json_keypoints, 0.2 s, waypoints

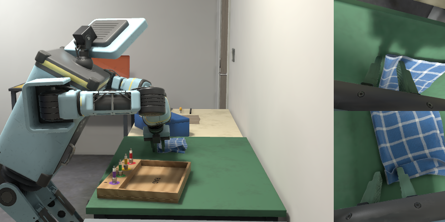R 402 177 17, 6 51 -86, 100 0 7, 31. L 396 400 16, 6 -35 -94, 100 0 6, 30. Base. Camera 506 -1806 557, -3 98 -18, 100 3 0
{"right": {"points": [395.4, 116.0, 119.9, 377.0, 177.4, 15.3, 427.8, 177.5, 18.8]}, "left": {"points": [389.1, 442.0, 128.2, 421.3, 400.1, 17.5, 371.0, 400.2, 14.4]}, "base": [0.0, 0.0, 0.000]}

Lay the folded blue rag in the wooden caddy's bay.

{"right": {"points": [397.4, 116.7, 117.3, 381.1, 177.5, 12.7, 426.0, 177.7, 15.5]}, "left": {"points": [392.3, 442.0, 125.3, 419.9, 400.2, 14.2, 378.2, 400.3, 11.7]}}
